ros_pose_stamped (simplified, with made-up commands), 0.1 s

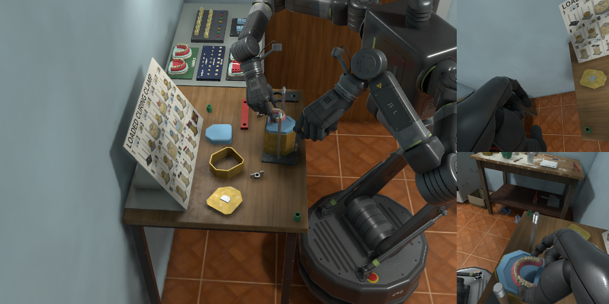R 371 -127 146, -43 24 -87, 50 87 0, 33, tips 15 14 124, 15 80 126, 6 45 63, -10 43 56, -22 42 51. L 431 214 354, 1 0 -100, -100 0 -1, 19, tips 17 -23 107, 17 -71 108, 6 -43 74, -10 -40 66, -22 -39 59. Base. Camera 947 1007 1219, -24 -67 -70, -93 37 -3
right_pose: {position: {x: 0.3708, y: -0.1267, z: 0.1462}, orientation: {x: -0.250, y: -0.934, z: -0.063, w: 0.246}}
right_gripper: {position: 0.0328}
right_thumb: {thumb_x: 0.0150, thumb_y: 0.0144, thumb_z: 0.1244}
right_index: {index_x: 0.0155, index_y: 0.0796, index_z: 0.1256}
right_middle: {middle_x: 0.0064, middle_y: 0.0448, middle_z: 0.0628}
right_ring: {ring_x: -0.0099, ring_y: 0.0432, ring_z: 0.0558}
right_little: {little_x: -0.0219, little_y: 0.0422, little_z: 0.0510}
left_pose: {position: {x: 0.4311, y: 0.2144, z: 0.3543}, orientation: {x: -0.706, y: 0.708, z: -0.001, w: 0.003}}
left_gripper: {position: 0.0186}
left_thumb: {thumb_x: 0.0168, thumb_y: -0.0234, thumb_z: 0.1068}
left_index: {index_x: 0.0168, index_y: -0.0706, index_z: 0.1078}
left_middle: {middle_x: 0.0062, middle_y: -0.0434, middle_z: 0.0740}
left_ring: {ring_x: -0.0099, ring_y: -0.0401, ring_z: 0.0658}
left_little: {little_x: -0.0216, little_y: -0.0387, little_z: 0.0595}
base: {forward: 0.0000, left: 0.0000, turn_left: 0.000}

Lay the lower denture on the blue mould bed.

right_pose: {position: {x: 0.3648, y: -0.1132, z: 0.1372}, orientation: {x: -0.250, y: -0.934, z: -0.065, w: 0.246}}
right_gripper: {position: 0.0173}
right_thumb: {thumb_x: 0.0161, thumb_y: 0.0263, thumb_z: 0.1226}
right_index: {index_x: 0.0162, index_y: 0.0680, index_z: 0.1237}
right_middle: {middle_x: 0.0064, middle_y: 0.0449, middle_z: 0.0627}
right_ring: {ring_x: -0.0100, ring_y: 0.0435, ring_z: 0.0556}
right_little: {little_x: -0.0216, little_y: 0.0422, little_z: 0.0511}
left_pose: {position: {x: 0.4312, y: 0.2145, z: 0.3542}, orientation: {x: -0.706, y: 0.708, z: -0.001, w: 0.003}}
left_gripper: {position: 0.0185}
left_thumb: {thumb_x: 0.0168, thumb_y: -0.0227, thumb_z: 0.1076}
left_index: {index_x: 0.0167, index_y: -0.0702, index_z: 0.1079}
left_middle: {middle_x: 0.0062, middle_y: -0.0435, middle_z: 0.0741}
left_ring: {ring_x: -0.0099, ring_y: -0.0401, ring_z: 0.0657}
left_little: {little_x: -0.0214, little_y: -0.0387, little_z: 0.0595}
